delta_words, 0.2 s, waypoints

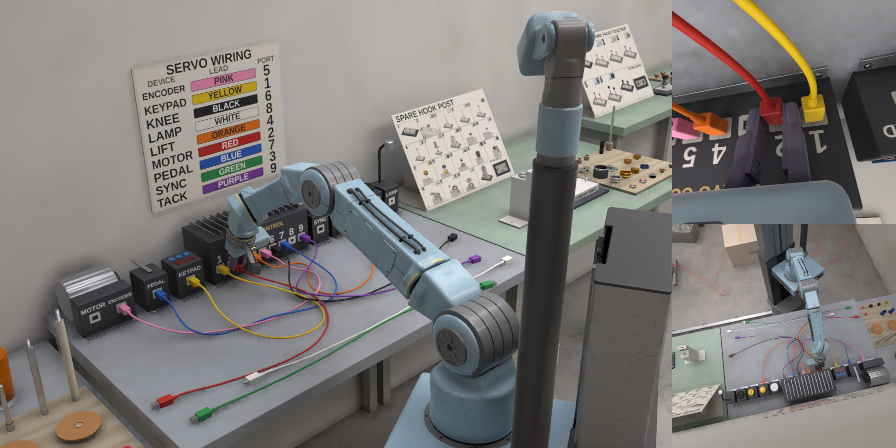R -277 852 1648, -28 91 32, -74 1 -67, 16. Base. Camera 1705, -1 41 91, 100 3 0

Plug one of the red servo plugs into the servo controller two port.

R left 10 away 14 tipaway 1 tipleft 1 close 16 B500500500
